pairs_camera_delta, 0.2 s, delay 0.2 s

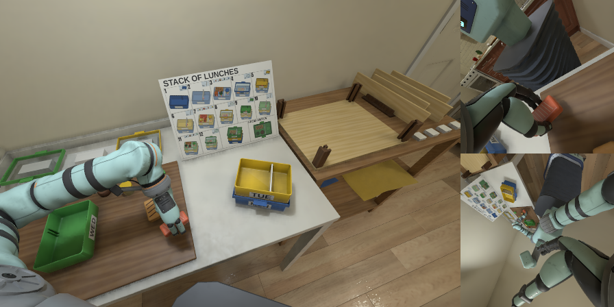R 454 44 -141, -71 -70 10, -56 64 53, 81, tips 13 -10 103, 18 89 104, 3 90 105. L -151 186 505, -3 61 79, -64 -62 45, 30, tips 13 -18 104, 21 -60 105, 6 -60 105. Base. Head 16 42. Camera 570, -3 -66 -75

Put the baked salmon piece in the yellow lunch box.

R: position x=+8 y=+1 z=+2 rotation rx=+0.0 ry=-0.3 rz=+0.3 | L: position x=+5 y=-1 z=-1 rotation rx=+0.2 ry=-0.2 rz=+0.2 grip=-15 thumb thumb_x=+1 thumb_y=-11 thumb_z=-2 index index_x=-1 index_y=+6 index_z=-1 middle middle_x=+0 middle_y=+6 middle_z=-2 | base forward=+1 left=+9 turn_left=-1.8
